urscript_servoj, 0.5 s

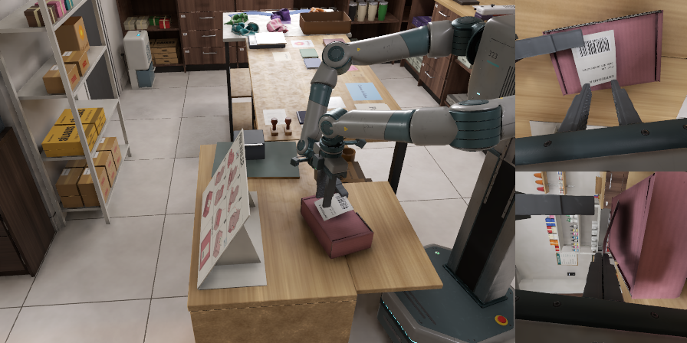R joints 80 29 -135 77 -138 -56 125, 614 -26 100, -1 100 -9, -9 -9 -99, 0. L joints 93 8 -110 72 97 -71 62, 699 1 126, 5 0 -100, 1 100 0, 36. Torso joints 817. Base. Camera 1201 866 938, -26 -77 -58, -94 33 -1
servoj([1.3961, 0.5094, -2.3476, 1.3374, -2.4172, -0.9823, 2.1778]) # right
rq_move(255) # right
servoj([1.6288, 0.1421, -1.9283, 1.2549, 1.6881, -1.2321, 1.0774]) # left
rq_move(184) # left
set_torso([0.817])
set_base([0.000, 0.000, 0.0000])

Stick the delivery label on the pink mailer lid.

servoj([1.3826, 0.5040, -2.3472, 1.3220, -2.4166, -0.9899, 2.1739]) # right
rq_move(231) # right
servoj([1.5529, 0.1296, -1.9481, 1.2302, 1.6310, -1.1799, 1.0874]) # left
set_base([0.000, 0.000, -0.0001])
